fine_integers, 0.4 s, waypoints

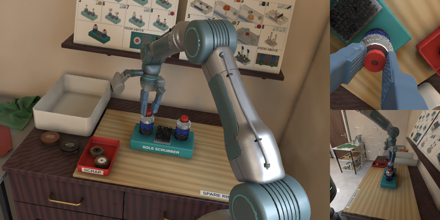R 633 290 174, -2 4 -100, -42 90 5, 27. Camera -409 270 855, 84 -5 -54, 1 -99 11
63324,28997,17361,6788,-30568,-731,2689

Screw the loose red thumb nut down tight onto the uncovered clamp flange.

64524,29020,17388,-7370,-30703,-817,0
